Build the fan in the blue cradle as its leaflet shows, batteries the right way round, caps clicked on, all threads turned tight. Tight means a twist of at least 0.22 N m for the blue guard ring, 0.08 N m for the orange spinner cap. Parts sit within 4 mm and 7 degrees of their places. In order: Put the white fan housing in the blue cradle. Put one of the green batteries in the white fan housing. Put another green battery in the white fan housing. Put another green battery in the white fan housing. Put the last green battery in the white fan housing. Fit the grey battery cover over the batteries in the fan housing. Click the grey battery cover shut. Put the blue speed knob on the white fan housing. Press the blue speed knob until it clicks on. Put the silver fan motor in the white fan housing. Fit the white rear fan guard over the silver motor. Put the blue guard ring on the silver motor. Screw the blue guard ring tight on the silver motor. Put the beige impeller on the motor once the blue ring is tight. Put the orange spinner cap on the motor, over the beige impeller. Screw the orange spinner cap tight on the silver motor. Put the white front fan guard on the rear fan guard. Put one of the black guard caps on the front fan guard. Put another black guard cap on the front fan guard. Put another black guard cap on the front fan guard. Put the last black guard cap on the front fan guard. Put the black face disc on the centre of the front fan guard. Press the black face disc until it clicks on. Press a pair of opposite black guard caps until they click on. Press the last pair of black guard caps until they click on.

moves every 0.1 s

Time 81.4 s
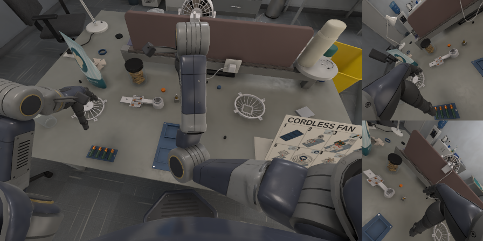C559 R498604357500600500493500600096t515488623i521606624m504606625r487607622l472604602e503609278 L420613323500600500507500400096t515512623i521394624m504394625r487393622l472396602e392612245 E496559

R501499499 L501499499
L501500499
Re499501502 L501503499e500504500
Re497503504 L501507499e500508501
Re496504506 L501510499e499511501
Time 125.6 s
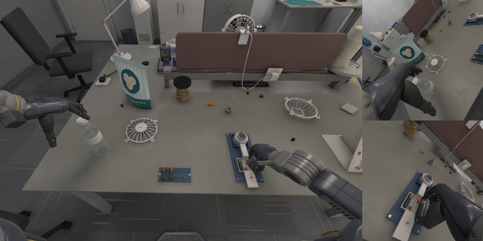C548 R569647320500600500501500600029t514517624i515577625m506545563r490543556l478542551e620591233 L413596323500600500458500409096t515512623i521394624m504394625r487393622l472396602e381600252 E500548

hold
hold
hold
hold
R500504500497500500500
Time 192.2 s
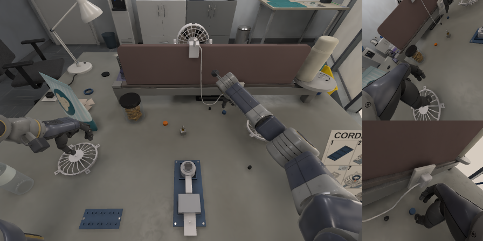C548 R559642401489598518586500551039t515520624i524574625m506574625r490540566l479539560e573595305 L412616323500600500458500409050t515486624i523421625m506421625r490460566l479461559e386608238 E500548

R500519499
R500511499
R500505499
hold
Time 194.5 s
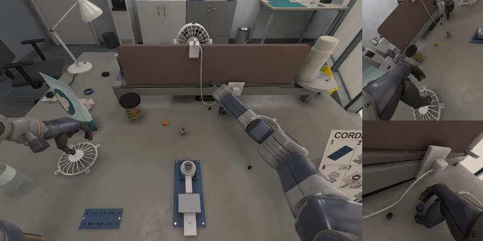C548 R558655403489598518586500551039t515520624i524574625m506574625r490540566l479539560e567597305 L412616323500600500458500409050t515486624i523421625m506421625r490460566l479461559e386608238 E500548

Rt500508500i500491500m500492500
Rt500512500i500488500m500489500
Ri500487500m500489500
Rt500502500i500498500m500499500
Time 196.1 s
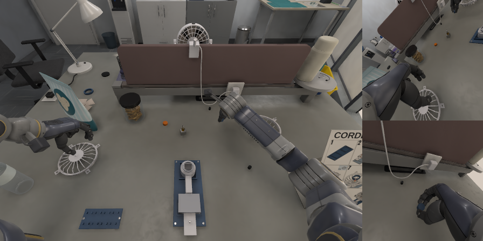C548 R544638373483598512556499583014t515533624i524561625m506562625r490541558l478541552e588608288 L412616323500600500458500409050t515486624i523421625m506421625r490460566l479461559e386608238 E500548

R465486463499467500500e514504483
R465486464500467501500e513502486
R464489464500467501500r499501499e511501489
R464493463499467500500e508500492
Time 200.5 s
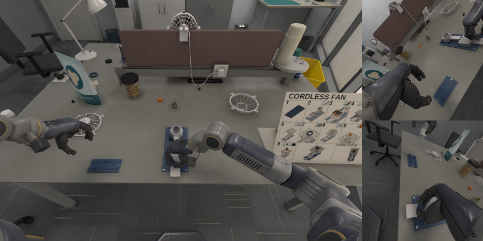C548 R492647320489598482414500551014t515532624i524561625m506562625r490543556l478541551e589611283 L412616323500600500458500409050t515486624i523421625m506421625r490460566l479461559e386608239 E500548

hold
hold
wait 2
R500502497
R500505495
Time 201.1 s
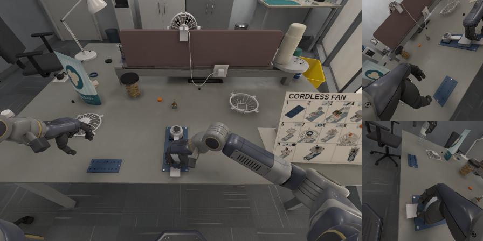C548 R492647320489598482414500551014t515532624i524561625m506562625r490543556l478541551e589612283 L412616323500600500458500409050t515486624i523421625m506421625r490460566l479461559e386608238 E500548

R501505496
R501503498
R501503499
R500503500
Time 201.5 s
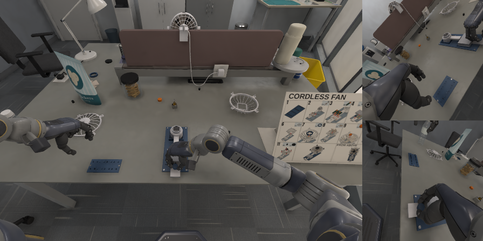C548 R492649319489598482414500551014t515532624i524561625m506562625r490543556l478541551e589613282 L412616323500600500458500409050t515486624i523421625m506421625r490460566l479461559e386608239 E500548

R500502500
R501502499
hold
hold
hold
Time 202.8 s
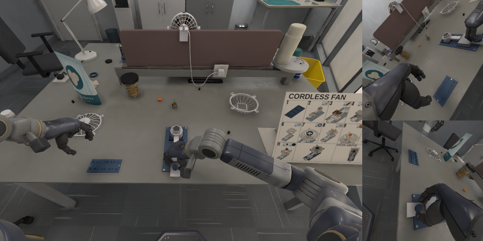C548 R492647319497600496414500551030t515525624i524570625m506570625r490542559l478539553e589611284 L412616323500600500458500409050t515486624i523421625m506421625r490460566l479461559e386608239 E500548

R491494503507500496500i500501500r500499506
R487498507
R489503507t500499500r500499505l500501503
R494506504r500499503l500500503
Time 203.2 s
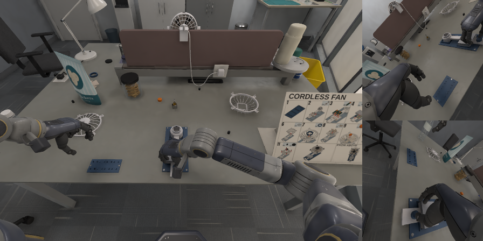C548 R487647322500600500414500551031t515524624i524570625m506570625r490541565l479540557e584610288 L412616323500600500458500409050t515486624i523421625m506421625r490460566l479461559e386608238 E500548

R499506501r500500502l500500502
R501505499r500500501l500500502
R501507499
R501507500
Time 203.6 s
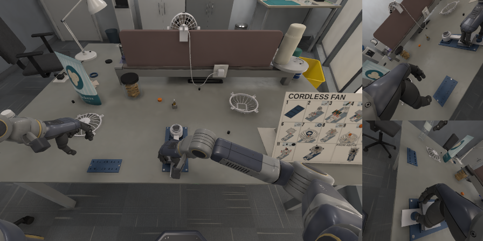C548 R487649323500600500414500551033t515522624i524570625m506570625r490540566l478539559e583611289 L412616323500600500458500409050t515486624i523421625m506421625r490460566l479461559e386609239 E500548

R501508500
R501509500t500502501
R502509500t500503501m500501501
hold
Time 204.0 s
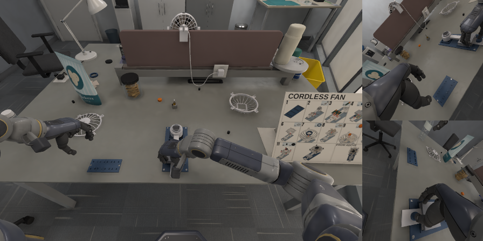C548 R486649323500600500414500551033t515522624i524570625m506570625r490540566l478540560e583611289 L412616324500600500458500409050t515486624i523421625m506421625r490460566l479461559e386609239 E500548

Rt500503500
hold
R502509500t500503500
R502507500t500504500
R502504500
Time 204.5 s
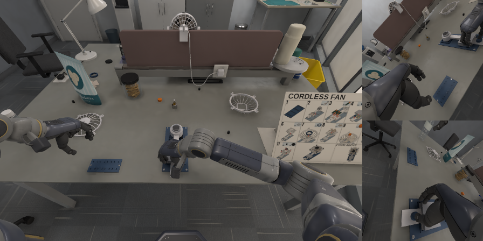C548 R487649323501600500414500551033t515522625i524570625m506570625r490540566l478540560e583611289 L412616324500600500458500409050t515486624i523421625m506421625r490460566l479461559e386609239 E500548

R502500500t499504500
R502497500
R501492499t499503499
R501487499t500500499
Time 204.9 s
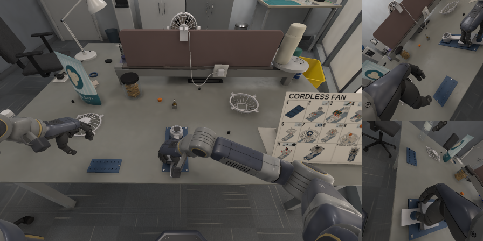C548 R487647323501600500414501551030t515525625i524570625m506571625r490540566l478540560e583610289 L412616323500600500458500409050t515486624i523421625m506421625r490460566l479461559e386608239 E500548

R501484499t500498500e502491507
R501486499
R500492499 L501499499
hold
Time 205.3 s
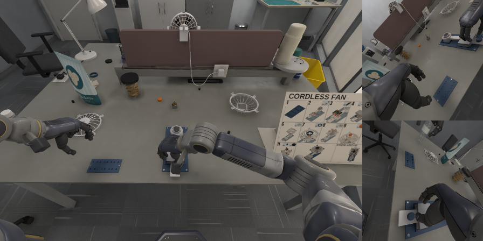C548 R487642323500600500414500551031t514524625i524570625m506571625r490540566l478540560e584607291 L412616323500600500458500409050t515486624i523421625m506421625r490460566l479461559e386608239 E500548

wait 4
R501500499
hold
hold
R504492519500507500500t501496500i500503500m500503500
R506485539500515500500t501494500i500505500m500505500
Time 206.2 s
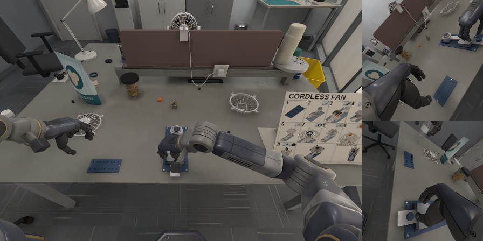C548 R487640326500600500416500555033t515523625i524571625m506571626r490540566l478540560e583607292 L412616323500600500458500409050t515486624i523421625m506421625r490460566l479461559e386608239 E500548

R507482547500518500500
R506483547500518500500e489485517
R507485547500519500500t500499500e488484517
R507488547501519500500e486486516
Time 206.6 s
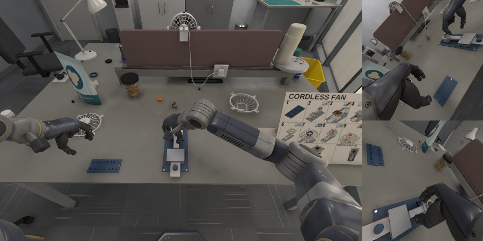C548 R490634347500600499435501576042t515518625i524575625m506575626r490540566l478540560e578601299 L412616323500600500458500409050t515486624i523421625m506421625r490460566l479461559e386608238 E500548

R507492548501519500500e484489514
R507496548501519500500e482488514
R507500548501519500500e480488513
R507503547501519500500e478489512
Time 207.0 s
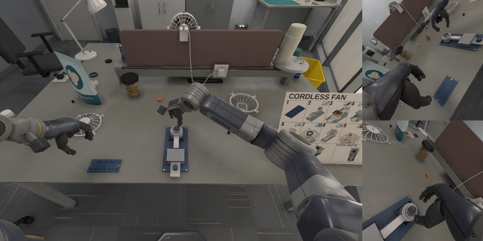C548 R492632368500600499459501591042t515518625i524575625m506575626r490540566l478540560e570596305 L412616323500600500458500409050t515486624i523421625m506421625r490460566l479461559e386608238 E500548

R506504541501517500500e478490511
R505503533501513500500
R504502523501509500500
R503501514501506500500
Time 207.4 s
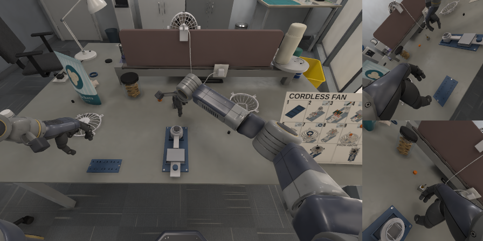C548 R494633383500600499478501598042t515518625i524575625m506575626r490540566l478540560e562591309 L412616323500600500458500409050t515486624i523421625m506421625r490460566l479461559e386608238 E500548

R502500506
R501499501501501500500
hold
R501500499
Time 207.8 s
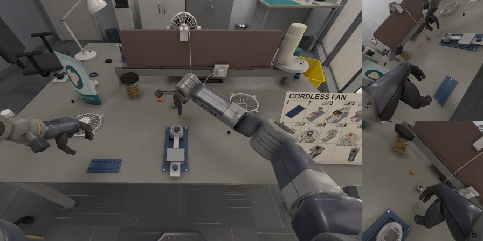C548 R494633385500600500481500598042t515518625i524575625m506575626r490540566l478540560e561591310 L412616323500600500458500409050t515486624i523421625m506421625r490460566l479461559e386608238 E500548

B501500500
B508502500
B521506499
B533510498
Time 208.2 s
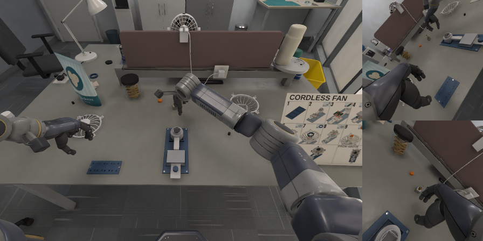C548 R494633386500600501481499598042t515518625i524575625m506575626r490540566l478540560e560591312 L411615324500600501458501409050t515486624i523421625m506421625r490460566l479461559e385608241 E500548

B542512498
B545513498
B542512498
B533509498
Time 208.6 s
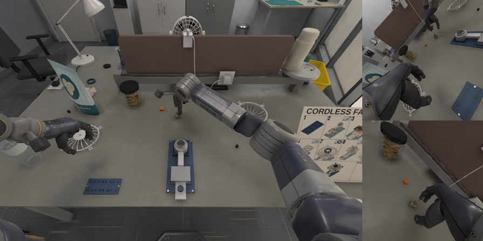C548 R495634385500600499481501598042t515518625i524575625m506575626r490540566l478540560e561591308 L412616323500600500458500409050t515486624i523421625m506421625r490460566l479461559e386608237 E500548

B521506499
hold
hold
hold
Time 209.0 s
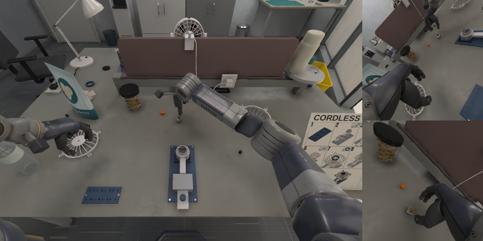C548 R495633384500600500481500598042t515518625i524575625m506575626r490540566l478540560e562591308 L412616322500600500458500409050t515486624i523421625m506421625r490460566l479461559e386608237 E500548

hold
hold
hold
R501499499
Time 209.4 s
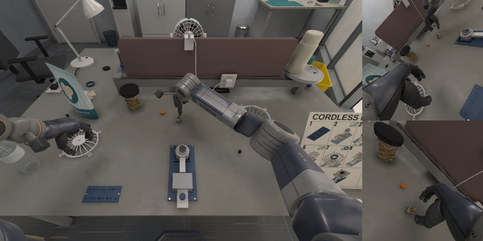C548 R495634385500600500481500598042t515518625i524575625m506575626r490540566l478540560e561591309 L412616323500600500458500409050t515486624i523421625m506421625r490460566l479461559e386608238 E500548

hold
hold
hold
R501508500500501500500
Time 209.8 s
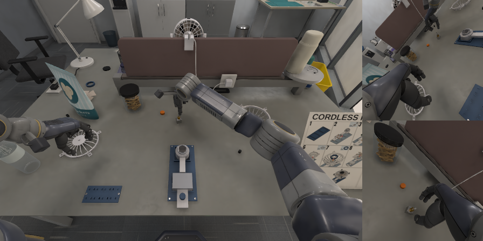C548 R495633385500600500481500598042t515518625i524575625m506575626r490540566l478540560e561591310 L412616323500600500458500409050t515486624i523421625m506421625r490460566l479461559e386608238 E500548

R501515501500503500500
R501515500500503500500
R501512500500503500500
R501509500
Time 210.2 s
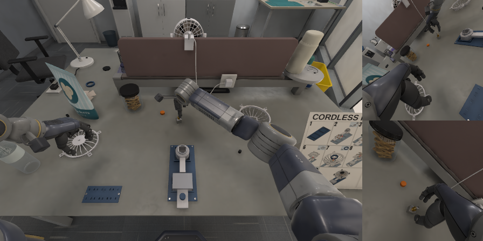C548 R495640386500600499485501599042t515518625i524575625m506575626r490540566l478540560e559593309 L412616323500600500458500409050t515486624i523421625m506421625r490460566l479461559e386608238 E500548

R501505500
hold
R501500499
hold
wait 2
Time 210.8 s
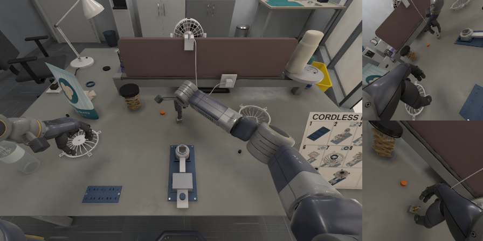C548 R495641386500600500486500599042t515518625i524575625m506575626r490540566l478540560e559594309 L412616323500600500458500409050t515486624i523421625m506421625r490460566l479461559e386608238 E500548

R501512499500495501500
R501523498500490501500
R501524498500492500500
R500517499
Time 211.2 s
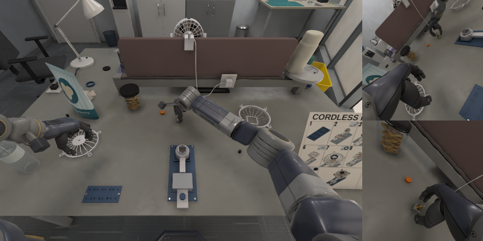C548 R495649386500600499476501597042t515518625i524575625m506575626r490540566l478540560e560597307 L412616323500600500458500409050t515486624i523421625m506421625r490460566l479461559e386608238 E500548

R500511499
R501507499
hold
hold
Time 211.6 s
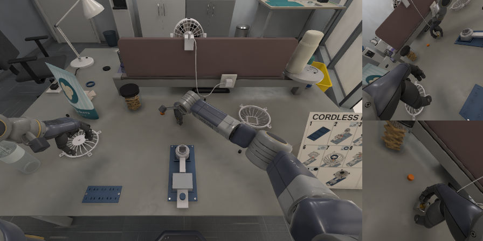C548 R495653386500600499476501597042t515518625i524575625m506575626r490540566l478540560e559599306 L412616323500600500458500409050t515486624i523421625m506421625r490460566l479461559e386608238 E500548

hold
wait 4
Rt500509500i500491500m500491500
Rt500513500i500488500m500488500
Rt500513500i500487500m500487500
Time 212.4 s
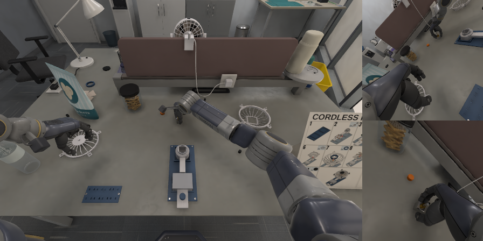C548 R495653386500600499476501597024t515527625i524566626m506566626r490540566l478540560e559599306 L412616323500600500458500409050t515486624i523421625m506421625r490460566l479461559e386608238 E500548

Rt500503499i499498499m500498499
Rt501511497i499494499m500495498r500500498l501500498
Rt502521492i498490496m500491495r500500497
Rt503527490i498486496m499487495l501500497
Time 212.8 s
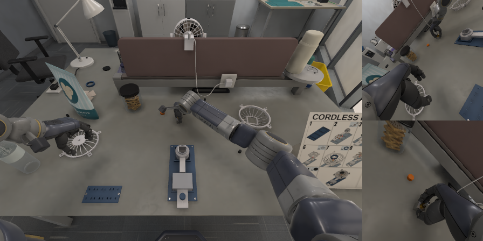C548 R495653386500600499476501597017t515531624i524563625m507564625r490540564l479540558e559599306 L412616323500600500458500409050t515486624i523421625m506421625r490460566l479461559e386608238 E500548

Ri498486495r500500497
R501493497m499487495r500500497l501500498e503496502
R501484496i498486495l500500498e506492503
R502477487501502500500t502525490r500500497l500500498
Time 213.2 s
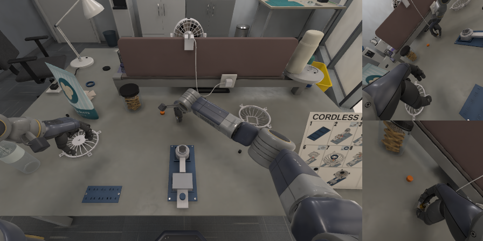C548 R495648385500600500476500597016t516532624i523563625m506563625r490540561l479540555e560597307 L412616323500600500458500409050t515486624i523421625m506421625r490460566l479461559e386608238 E500548

R503476473501504500500l500500498
R504478461500505500500
R505480455499506500500r500501497l500501498
R506483451499507500500e516509490
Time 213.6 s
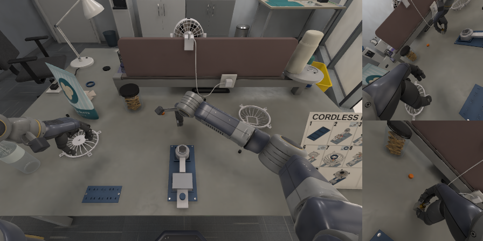C548 R496640371500600501483499599016t515532624i523563625m506563625r490540559l479540553e568600303 L412616323500600500458500409050t515486624i523421625m506421625r490460566l479461559e386608238 E500548

R505486449499507500500e513509490
R505489448499507500500r500501499l500501498e509510490
R505491448499508500500e506510491
R505494453499507500500e503510492
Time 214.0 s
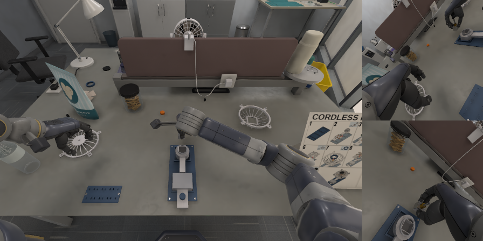C548 R498635346499600501495499600016t515532624i523563625m506563625r490542557l478541551e573605299 L412616323500600500458500409050t515486624i523421625m506421625r490460566l479461559e386608238 E500548

R505497460499506499500r499501499e501510493
R504502472e500508494
R502507485500502500500e500506495
R501507494
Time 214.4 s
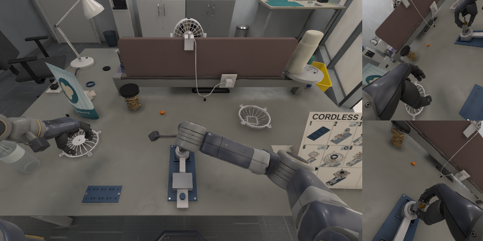C548 R500636336500600501501499600016t515532624i523563625m506563625r490542556l478542551e574608296 L412616323500600500458500409050t515486624i523421625m506421625r490460566l479461559e386608239 E500548

R500503498499500500500
hold
hold
hold
hold
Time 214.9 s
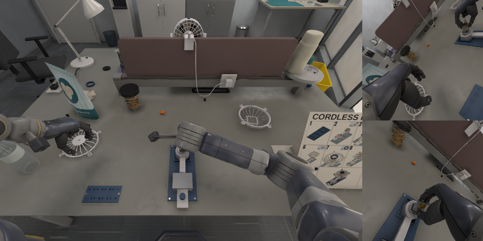C548 R499636336500600500500500600016t515532624i523563625m506563625r490542556l478542551e574609296 L412616323500600500458500409050t515486624i523421625m506421625r490460566l479461559e386608239 E500548

R500503498508498494500
R498506497514497489500
R498506497510498492500t502524491r500501500
R500505498
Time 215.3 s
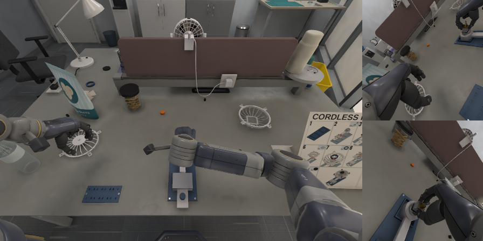C548 R499639336510599513497488599016t515532624i523563625m506563625r490542556l478542551e572608297 L412616323500600500458500409050t515486624i523421625m506421625r490460566l479461559e386608239 E500548

R501504499
hold
R500500498
R499500497
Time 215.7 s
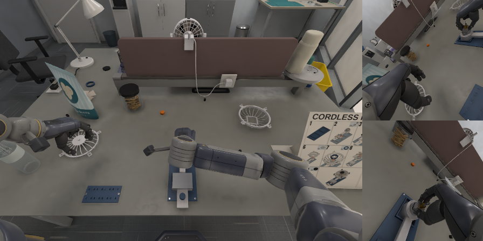C548 R499640336510599513497487599016t515532624i523563625m506563625r490543556l478542551e572609296 L412616323500600500458500409050t515486624i523421625m506421625r490460566l479461559e386608239 E500548

R498500497
R499500497
R501500499497500503500
R502501500493500506500
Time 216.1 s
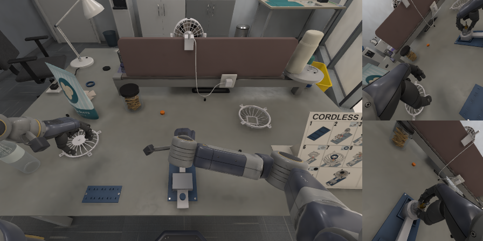C548 R499640336507599510497490600016t515532624i523563625m506563625r490543556l478542551e572609296 L412616323500600500458500409050t515486624i523421625m506421625r490460566l479461559e386608239 E500548

R503502501491500507500
R503503502491499506500
R503505501495499504500e507500496
R502505500
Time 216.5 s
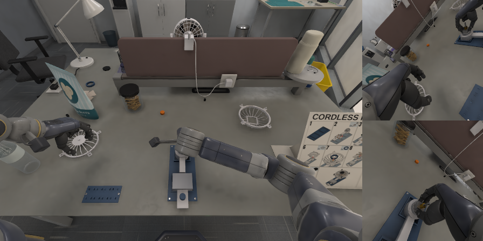C548 R499642336500600500497500600016t515532624i523563625m506563625r490543556l478542551e575611294 L412616323500600500458500409050t515486624i523421625m506421625r490460566l479461559e386608238 E500548

R502503499
hold
hold
Rt501518494i499489497m500490496
R501501499t500506498i500496499m500497499
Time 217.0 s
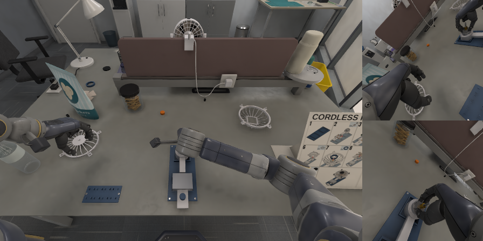C548 R499643336500600500497500600016t515532624i523563625m506563625r490543556l478542551e575611293 L412616323500600500458500409050t515486624i523421625m506421625r490460566l479461559e386608239 E500548

Rt500499500i500501500m500501500
Rt500498500i500502500m500502500
Rt500497500i499504500m500503500
Rt500496500i500505500m500504500
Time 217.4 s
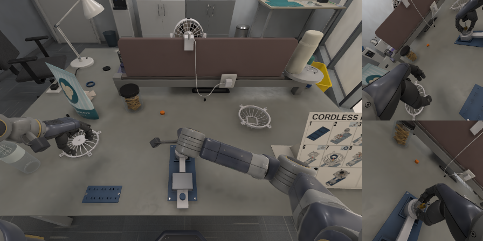C548 R499643336500600500497500600021t515529624i523565625m506565625r490543556l478542551e575611293 L412616323500600500458500409050t515486624i523421625m506421625r490460566l479461559e386608239 E500548

Rt500494500i500507500m500506500r500498503l500499504
Ri500508500m500506500r500497504l500499503
Ri500507501m500506501r500498506l501498506
Ri500501501l501499503
